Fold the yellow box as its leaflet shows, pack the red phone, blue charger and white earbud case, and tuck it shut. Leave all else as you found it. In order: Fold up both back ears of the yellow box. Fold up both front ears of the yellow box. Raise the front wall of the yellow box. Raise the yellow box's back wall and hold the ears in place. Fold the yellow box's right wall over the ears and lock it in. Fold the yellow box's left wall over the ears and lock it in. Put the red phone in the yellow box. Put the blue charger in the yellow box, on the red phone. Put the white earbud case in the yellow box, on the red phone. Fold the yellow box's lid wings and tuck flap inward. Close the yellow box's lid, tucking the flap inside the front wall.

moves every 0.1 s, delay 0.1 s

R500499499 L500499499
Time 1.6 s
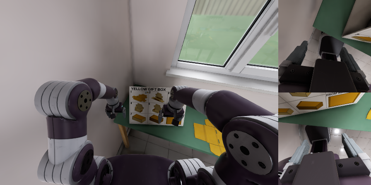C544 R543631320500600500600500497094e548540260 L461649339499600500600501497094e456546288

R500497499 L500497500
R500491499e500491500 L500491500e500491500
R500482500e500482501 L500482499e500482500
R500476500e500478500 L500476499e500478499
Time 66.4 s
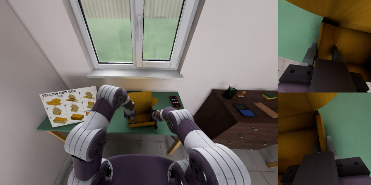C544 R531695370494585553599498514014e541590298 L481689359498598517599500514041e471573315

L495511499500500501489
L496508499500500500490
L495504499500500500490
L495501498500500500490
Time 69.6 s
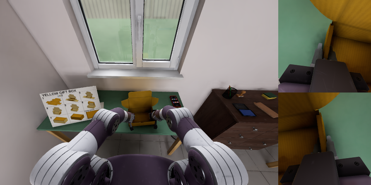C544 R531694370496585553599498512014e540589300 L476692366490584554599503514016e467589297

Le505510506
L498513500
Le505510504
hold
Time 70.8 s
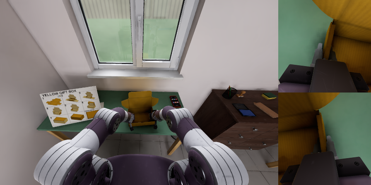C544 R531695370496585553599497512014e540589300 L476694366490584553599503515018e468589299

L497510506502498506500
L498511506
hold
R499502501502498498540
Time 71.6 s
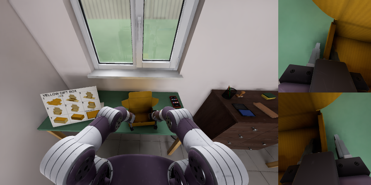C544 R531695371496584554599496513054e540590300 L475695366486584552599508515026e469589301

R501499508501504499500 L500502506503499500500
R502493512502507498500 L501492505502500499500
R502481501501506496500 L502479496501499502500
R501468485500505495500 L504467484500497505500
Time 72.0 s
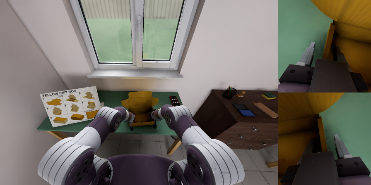C544 R531692371501583555600494507054e538584302 L476692365487584553599506515054e469585297

R501461479496504494500 L504460480496496506500
R502461482492504493500 L501460482492496505500
R502476490488502494500 L500475491488497503500
R501491497486501497500 L500489498485499500500
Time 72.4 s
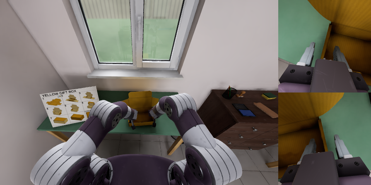C544 R532676366512586549599485502054e534565305 L477676359479586546597514518054e471570297

R501497500485501498500 L499495500485500499500
R501498499485500498500 L499496499485500498500
R500500497484499501500e500499508 L500498498485500496500e500489526
R499501497483499503500 L501499499485501494500
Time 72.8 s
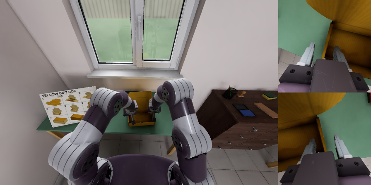C544 R533674364515595529598483505054e534561312 L477674358480595525598516515054e472564306

R498501498483499504500 L501500499485501493500
R498500499488499504500 L501500500489500495500
hold
R500500498 L500499498499500499500
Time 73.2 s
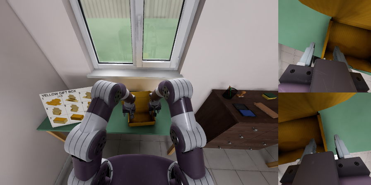C544 R532674364509599510599490509054e536563315 L477674358488599507599511512054e470564311

hold
L500500499
hold
R500499499 L500500499
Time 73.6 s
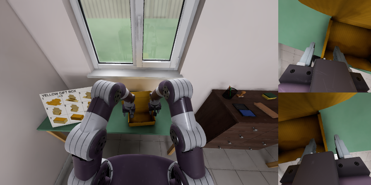C544 R532675364509599510599490509054e535564315 L477674358489599507599510512054e470564312

R500499497 L500499497 B502500500
R500499494 L500499495 B504500500
R500500493 L500500494 B506500500
R500500492 L500500492 B507500500
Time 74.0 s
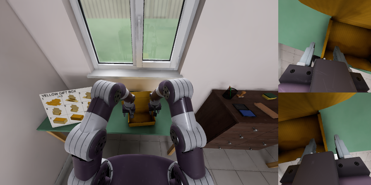C544 R532674363509599510599490509054e535563315 L477674357489599507599511512054e470563311

R499500491 L500499491 B509500500
R499499489 L499499489 B510500500
R500499488 L499500487 B511500500
R500500487 L500499486 B512500500
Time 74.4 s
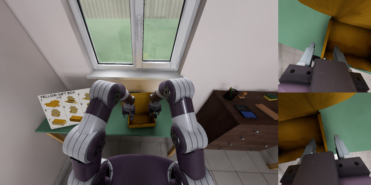C544 R532674359509599510599490509054e535561313 L477674353489599507599510512054e470562309

R499499485 L500499485 B514500500
R499500484 L499500485 B515500500
R500500485 L499500485 B515500500
R500499483 L500499483 B516499500
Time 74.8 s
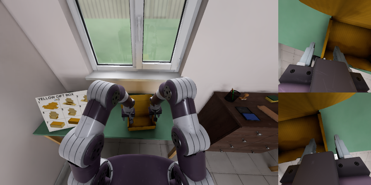C544 R532675353509599510599490509054e535559311 L477674347489599507599510512054e470560306

R499499483 L500499482 B516499500
R500500483 L500499483 B516500500
R499499483 L499500483 B516500500
R499499483 L499500484 B516500500
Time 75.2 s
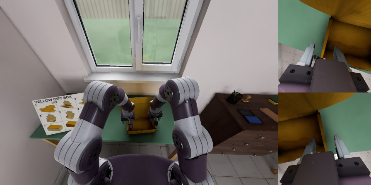C544 R531674346509599510599490509054e534556307 L477674340489599507599510512054e470558302

R500500484 L499499484 B515500500
R500500485 L500499484 B514500500
R499499485 L500499485 B514500500
R499499486 L499500486 B513500500
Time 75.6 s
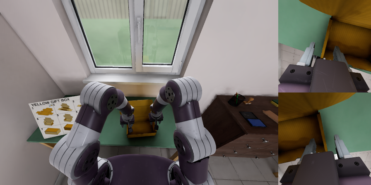C544 R531674339509599510599490509054e534554304 L477674333489599507599510512054e470556298

R499500488 L499500488 B512500500
R500500489 L500499490 B510500500
R500499490 L500499490 B509500500
R500499491 L500500491 B507500500
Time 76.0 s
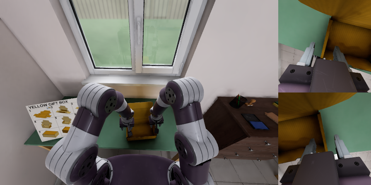C544 R531674334509599510599490509054e534553302 L476674328489599507599510512054e470555295

R500500494 L500500493 B505500500
R500500496 L500499496 B504500500
R500499497 L500499497
hold
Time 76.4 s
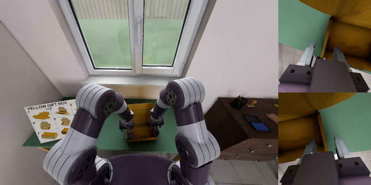C544 R531674332509599510599490509054e534553301 L476674326489599507599510512054e470555294

hold
R521495509499500501500 L494481501503501499514
R541491521 L488464505506503498500
R548490524499501502500 L486459505506504498500
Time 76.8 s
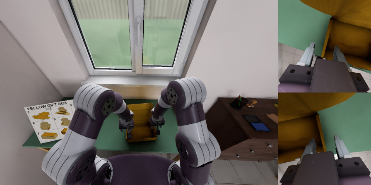C544 R537673335508599509599491510054e540552303 L475669327490599510599509511067e465550288

R549491525498501501540 L486458506506504499500
R548495528498501501500 L486457506507503499500
R546500531499501501500e516506509 L485457506507503499500e484482465
R543505534499501501500e525519520 L485458506507503499500e487484467
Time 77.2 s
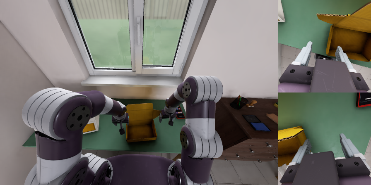C544 R557671348505600506599495508094e553556308 L468650330494598521600505506068e457541272

R541510535498501501500e525524524 L485458505506503499500
R540512536e524528525 L486457505506504499500
R539513536499500500500e523531523 L486458505507504499500
R539513537499501501500e524535522 L485457506507503498500
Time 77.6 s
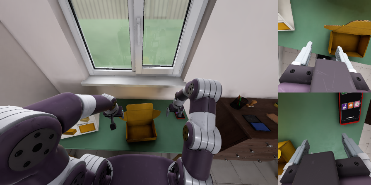C544 R575676363503600503600497508094e564568318 L462632332498595531600502501068e453539255

R539513536499501501500e523538521 L486460505506503499500
R539512536499501501500 L491475503
R536512534 L497491501501500500500
R523508521
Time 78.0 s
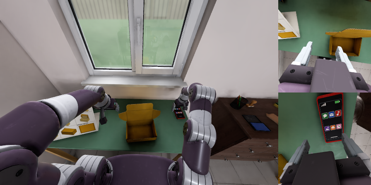C544 R592681379500600499600500506094e573587327 L458619334501593537600500497068e453539249

R507502507501500500500
hold
hold
L499500499
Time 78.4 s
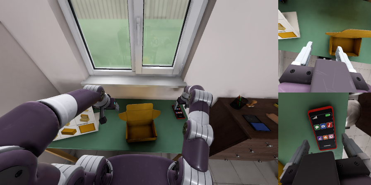C544 R595683383499600500600501506094e574589328 L458619334501593538600500498068e453539249

hold
R500500499
L499500499
hold
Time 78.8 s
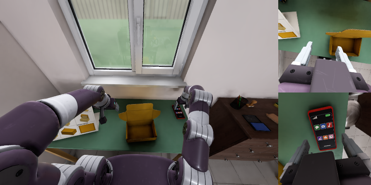C544 R595683383500600500600500506094e574589328 L458619334501593537600500498068e453539249

hold
L499499499
hold
R500509499
R500529498500499500500
R500536498
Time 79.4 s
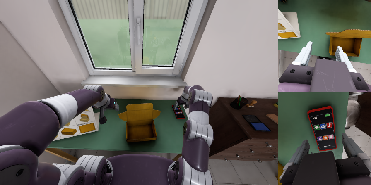C544 R596687383500600500600500506094e575593329 L458619334501593537600500498068e453539249

R499527499
R499516499
R499509498
R500503499501500499496
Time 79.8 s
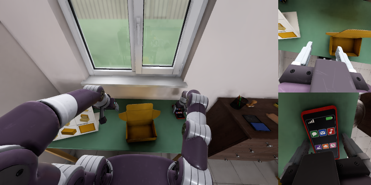C544 R595698382499600500600501507094e576599330 L458620334501593537600500498068e453539248

hold
R499499500500500500496
hold
R500499499500500500496
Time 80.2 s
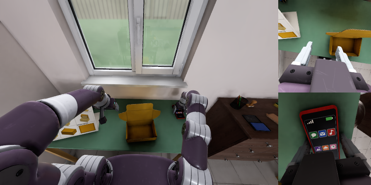C544 R595699383500600500600500507086e575599331 L458620334501593537600500498068e453539249

hold
R500499499500500500496
hold
R499499499500500500496
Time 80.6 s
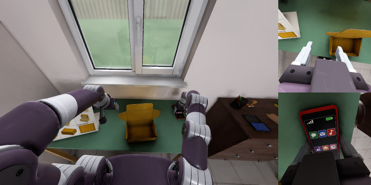C544 R596699382500600500600500507077e576599331 L458620334501593537600500498068e453539249

hold
R499499500500500500496
hold
hold
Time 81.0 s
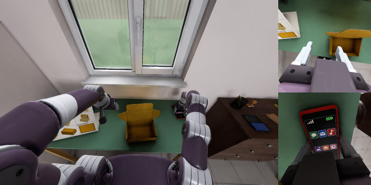C544 R595699383500600500600500507075e575600331 L458620334501593537600500498068e453539249

R500499499
R500493499
R500483499
R492477490500495500500
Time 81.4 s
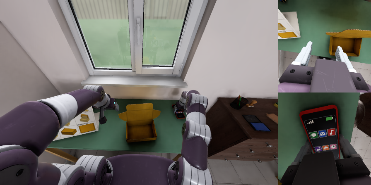C544 R596696382500600500600500507075e575597330 L458620334501593537600500498068e453539248

R478479473500487500500
R469482461500481500500
R466483457499479500500
R466484458499479500500
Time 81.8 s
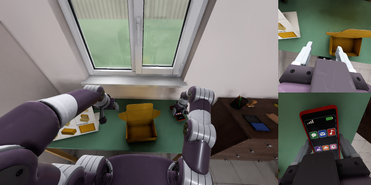C544 R584688369501600501595499532075e569578324 L458620334501593537600500498068e453539249

R466484458499479500500
R465484457499479501500
R465484458498479501500
R466484458498479500500
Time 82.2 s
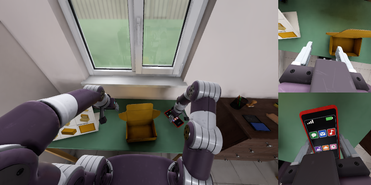C544 R570681350500600501580499560075e561564314 L458620334501593537600500498068e453539249

R467484458499479500500
R465485459499479501500
R462486461499479501500
R457489469499479500500
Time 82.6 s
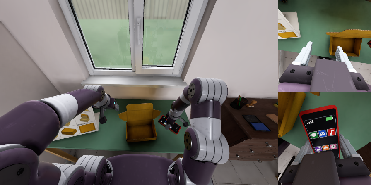C544 R555674333501600501558499582075e552554303 L458620334501593537600500498068e453539249

R451493481499479501500
R446498492499479501500
R444501500499479501500
R444503504499479501500
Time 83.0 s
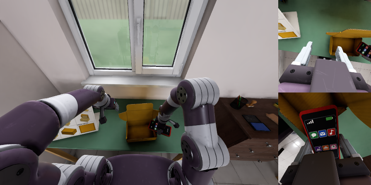C544 R533673329501600500529499596075e538552300 L458620334501593537600500498068e453539249

R445503505500479502500
R445503505500479502500
R444503505500478502500
R456502504500483501500
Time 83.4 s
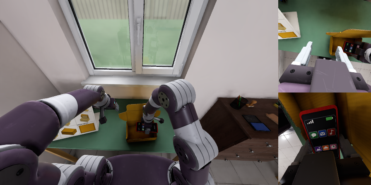C544 R509675331501600500497500600075e525556301 L458620334501593537600500498068e453539249

R478501502500492501500
hold
hold
hold
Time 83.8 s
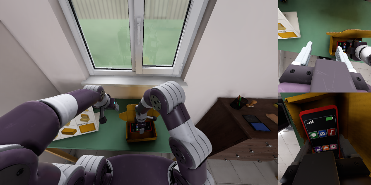C544 R503675332500600500490500600075e522558301 L458620334501593537600500498068e453539249

hold
R500518499
R501537500
R501545500
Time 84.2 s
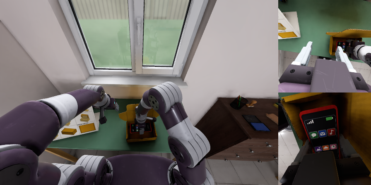C544 R504683332500600500490501600075e519563306 L458619334501593538600500498068e453539249

R501541500
R501528499
R500513499
R500507499
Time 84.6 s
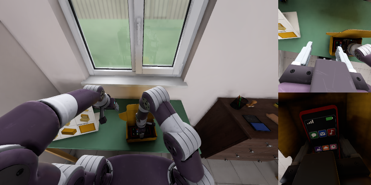C544 R504696332500600500490500600075e515573312 L458620334501593537600500498068e453539249

R500506499500500500514
hold
R501500499
hold
